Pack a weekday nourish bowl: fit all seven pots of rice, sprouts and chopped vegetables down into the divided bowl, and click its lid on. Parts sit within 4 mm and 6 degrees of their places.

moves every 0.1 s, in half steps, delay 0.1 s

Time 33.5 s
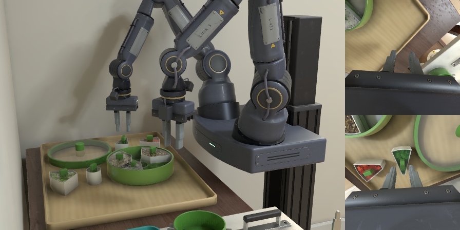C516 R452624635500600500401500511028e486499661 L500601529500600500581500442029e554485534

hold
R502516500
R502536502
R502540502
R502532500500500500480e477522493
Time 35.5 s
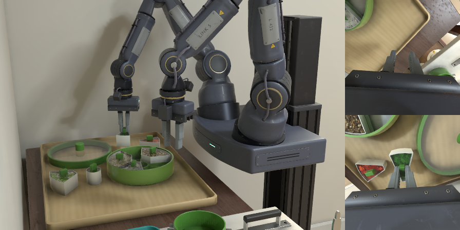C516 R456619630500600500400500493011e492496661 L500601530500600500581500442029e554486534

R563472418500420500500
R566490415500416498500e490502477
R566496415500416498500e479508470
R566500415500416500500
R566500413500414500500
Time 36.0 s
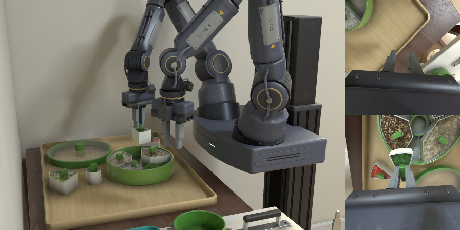C516 R473613607500600500433500425011e491495653 L500601529500600500581500442029e554485534

R564500416500418500500
R559498422498422500500
R547498441498440498500
R530500463500462498500 L502498502
R516500482500482500500
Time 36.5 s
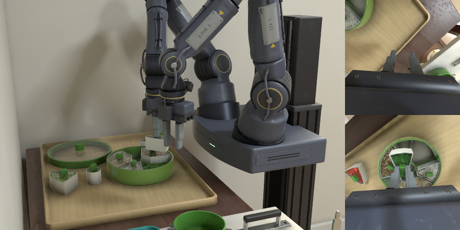C516 R488613587500600500495500400011e487498641 L500601529500600500581500442029e554485534

hold
hold
hold
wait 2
R500500502
hold
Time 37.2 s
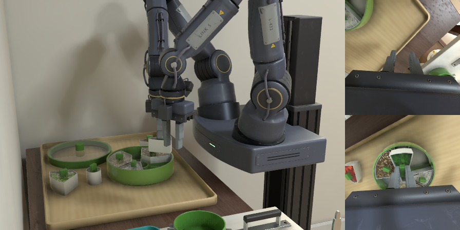C516 R489613586500600500499500400011e487499640 L500601529500600500581500442029e554485534

R500500502
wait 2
R504512502
R504526502e485514488
R504536502
R502538502
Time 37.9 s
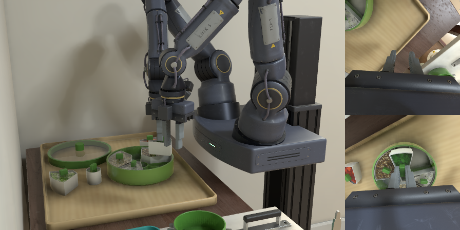C516 R489617586500600500499500400011e484501638 L500601529500600500581500442029e554486534

R502540500
R502540500
R500540500
R500536500
R502524502
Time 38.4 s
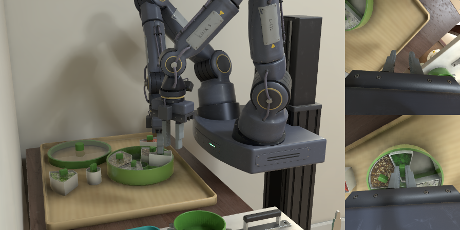C516 R489629586500600500499500400011e481506629 L500601529500600500581500442029e554486534

R502512502498500500517
hold
hold
hold
hold
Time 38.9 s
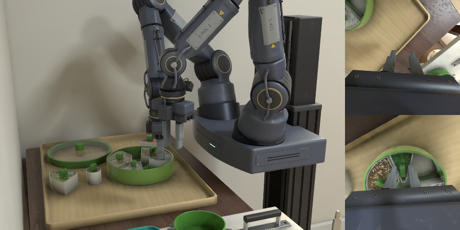C516 R489631586500600500499500400028e480507628 L500601529500600500581500442029e554486534

hold
R502472500
R502446504
R497446524500498500500
R491460549502496500500
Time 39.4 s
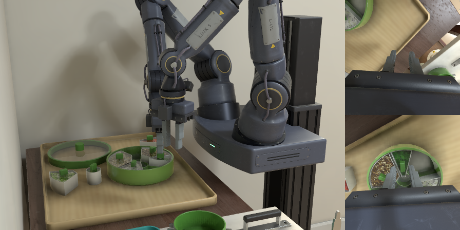C516 R488623588500600500500500400028e483502636 L500601529500600500581500442029e554486534

R481478582502494500500e509482581
R476492610500490500500
R473500622500490500500
R473500622500490500500
R475504620500490500500
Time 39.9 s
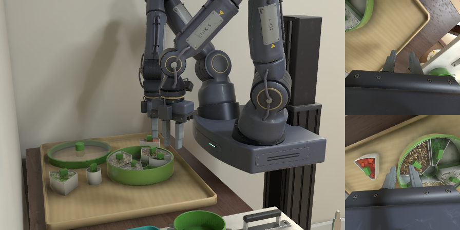C516 R482620617500600500508500400028e489497661 L500601530500600500581500442029e554486534

R476508612500490500500
R483514585502492500500
R490518555502496500500
R495512526
hold
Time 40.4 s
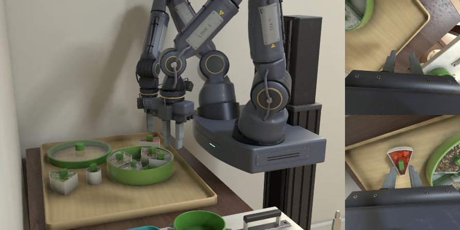C516 R477624637500600500514500401028e493497672 L500601530500600500582500442029e554486534

hold
hold
R500500500
hold
R502508500
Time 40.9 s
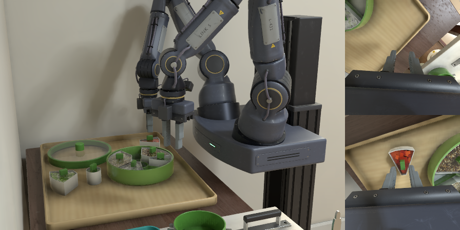C516 R477624636500600500514500401028e493497671 L500601530500600500581500442029e554486534

R502526500
R502536500e459524485
R500536498
R502526500500500500479
R502512500
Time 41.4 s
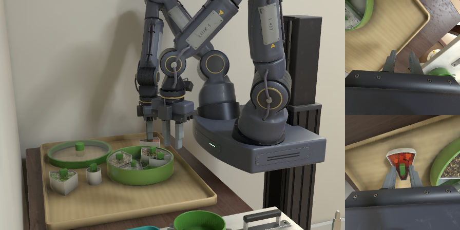C516 R477632636500600500514500401028e485502668 L500601530500600500581500442029e554485534

hold
R502500500
hold
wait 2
R502500500500500502504
hold
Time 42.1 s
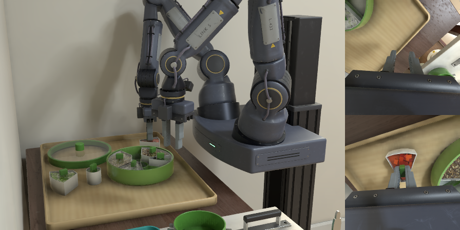C516 R477633636500600500514500401011e484502667 L500601530500600500581500442029e554485534

hold
hold
R497468492500484500500
R492436479500466500500
R490420463500444500500
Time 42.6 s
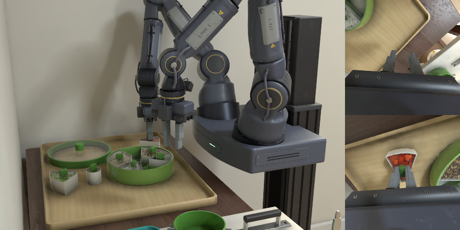C516 R476628635500600500522500402011e490499670 L500601530500600500581500442029e554485534

R485420450500426500500
R484444446500416500500
R484470446500414500500
R482488444500414500500e460526494
R482496444500416500500
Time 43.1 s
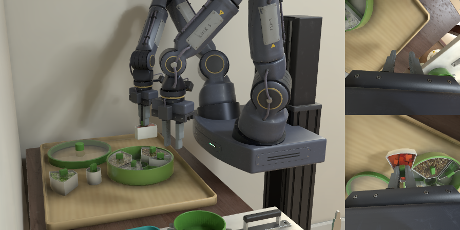C516 R472613621500600500581500441011e491499671 L500601530500600500581500442029e554486534

R482500446500416500500
R482498446500414500500
R484498446500416500500
R485500450500422502500
R488500460500440502500
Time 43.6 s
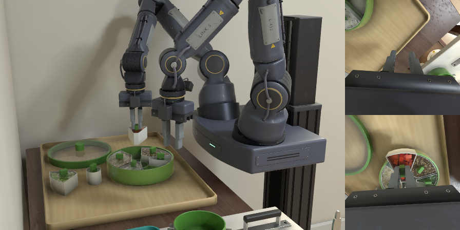C516 R467613606500600500599500516011e479507666 L500601530500600500581500442029e554486534

R493498475498462500500
R497498490498482500500
hold
hold
R502512500500500500500
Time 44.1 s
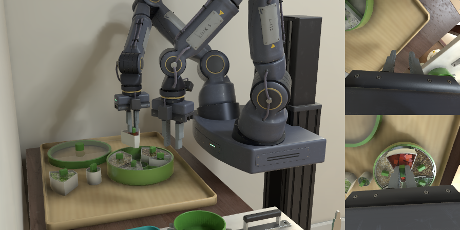C516 R465614602500600500592500539011e476509665 L500601530500600500581500442029e554486534

R502526500
R502536502e477524491
R502540502
R502540500
R502540500
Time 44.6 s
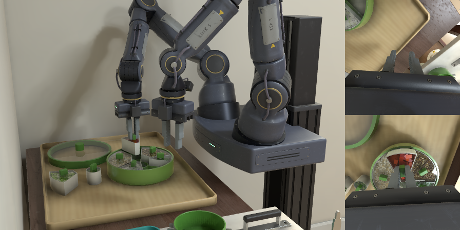C516 R465622602500600500592500540011e471515662 L500601530500600500581500442029e554485534

R502538500
R502534500
R502524500
R502512500500500500517
R500504502
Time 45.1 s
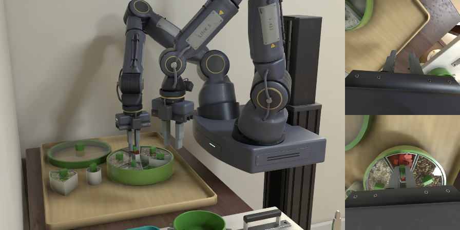C516 R465631602500600500592500539011e467519659 L500601530500600500581500442029e554485534

hold
hold
hold
R502498500
hold
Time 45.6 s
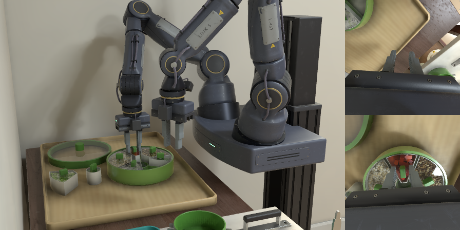C516 R465631602500600500592500540028e467519659 L500601530500600500581500442029e554485534

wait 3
R502472500
R500446498500502500500
R486442484500512500500
R465458468500528500500
R436478443500548500500e482518462
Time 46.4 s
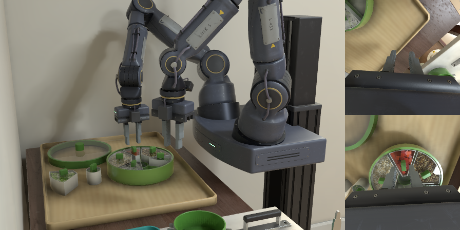C516 R463622600500600500594500534028e471514660 L500601530500600500581500442029e554485534

R414492422500564500500e469536438
R407500413502570500500e468544424
R407498411500572502500e473546417
R405498413500572502500e477550413
R405498415500572502500e482556407
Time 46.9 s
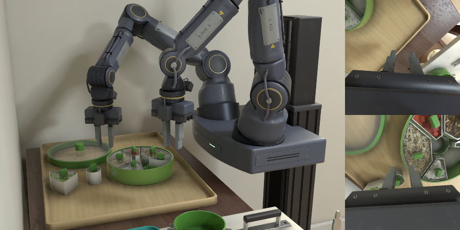C516 R439620578500600500596500473028e463526640 L500601529500600500581500442029e554486534

R409504416500570502500
R416508422500564502500
R436514441500550502500
R456518459498534502500
R476514479498518502500
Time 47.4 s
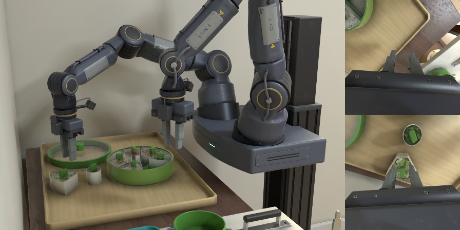C516 R417623558501600501566500425028e462543617 L500601529500600500581500442029e554486534

hold
hold
R500498502500500502500
hold
R502506500
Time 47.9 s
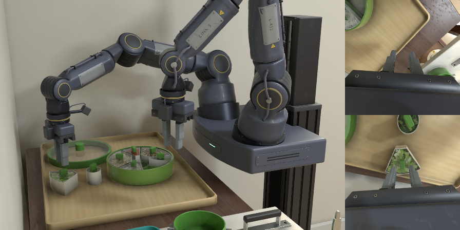C516 R415624556500600500562500422028e462545616 L500601529500600500581500442029e554486534

R502524502
R502536502
R502536502
R502528502500500500479
R502514502
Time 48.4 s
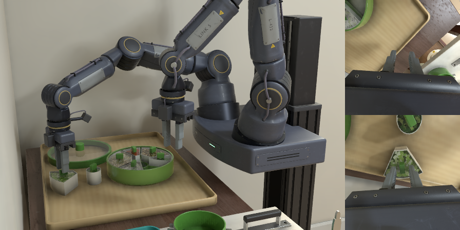C516 R415631556500600500562500422028e462549615 L500601529500600500581500442029e554486534

R500502500
hold
hold
hold
hold
R504468502500500500504
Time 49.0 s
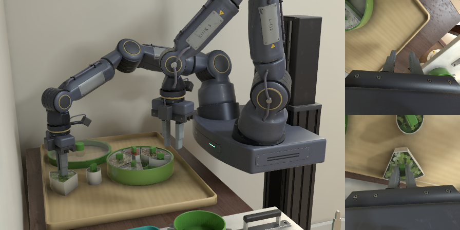C516 R415633556500600500562500422011e462550615 L500601529500600500581500442029e554486534

R504434502
R508416503500496500500
R517420506500488500500
R549442513500468500500e504442539
R584468521500444500500e504436557
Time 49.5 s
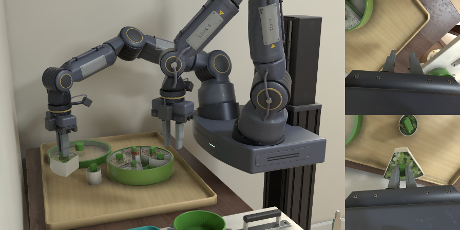C516 R420615557500600500571500430011e463536620 L500601529500600500581500442029e554485534

R607486530500428500500e507436561
R617494531500420500500e510446555
R625498532500416498500e511456549
R625500532502416498500e512464542
R621500531502418498500e513470532
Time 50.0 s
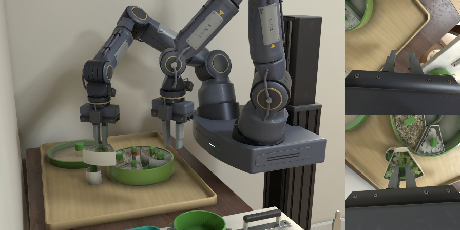C516 R451613565499600500600501496011e467522635 L500601529500600500582500442029e554485534

R623500532500416498500e511474527
R619500531500418500500e510480521
R616500529500422500500
R586498522500444498500
R555498514502464498500
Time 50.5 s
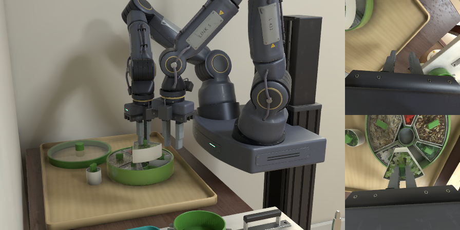C516 R480613573500600500579501562011e470515640 L500601529500600500581500442029e554485534

R525500507500482500500
R510500503500494500500
hold
hold
R502512500
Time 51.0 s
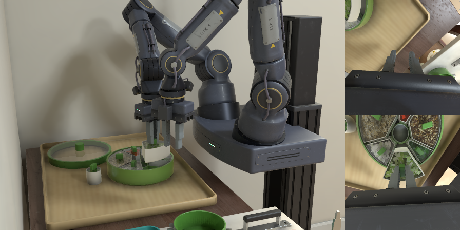C516 R484613574500600500573500568011e470515640 L500601529500600500581500442029e554485534

R502526500500502500500
R502536502
R502538500
R502540500
R502540500
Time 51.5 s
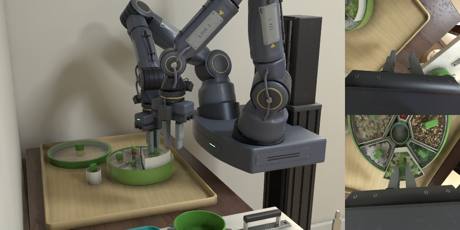C516 R484623573500600500574500568011e468520635 L500601529500600500581500442029e554485534

R502540502
R502536502e487526489
R500524502
R500512500500500500517
hold
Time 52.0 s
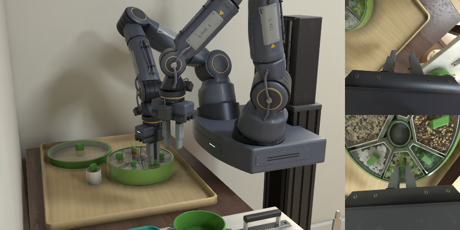C516 R484631574500600500574500568011e465524633 L500601529500600500581500442029e554485534

hold
hold
hold
hold
R502474502
R498452502498502500500
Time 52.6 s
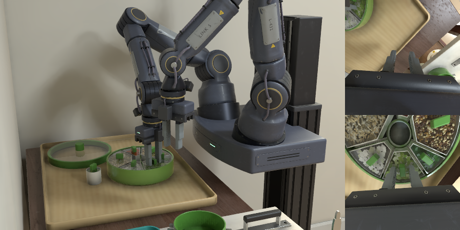C516 R484629574500600501574500568028e466523633 L500601529500600500581500442029e554486534

R480454498498514500500
R458468495500530500500
R425484490500552500500
R399494485500570500500
R385498483500578500500e486524496
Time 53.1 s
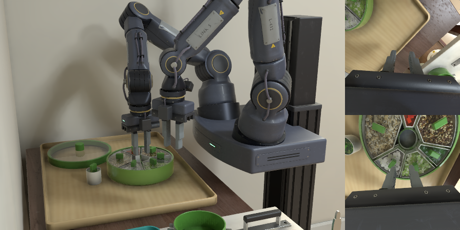C516 R468622571500600500593500537028e467521637 L500601529500600500581500442029e554486534

R383500483500580500500e485528490
R385502485500578500500e486530482
R393502486500574502500e487532476
R419506489500556502500
R449508492500536502500
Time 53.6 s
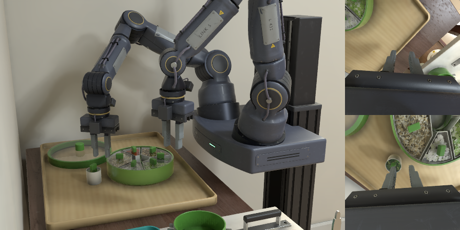C516 R438623567501600500594499467028e463529633 L500601529500600500581500442029e554485534

R476504497500518502500
hold
hold
hold
R502500500
hold
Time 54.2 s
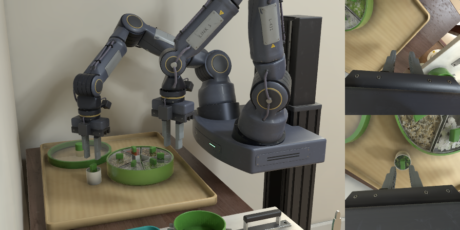C516 R436624567500600500593500463028e463530632 L500601529500600500581500442029e554485534

hold
R502498498
hold
hold
hold
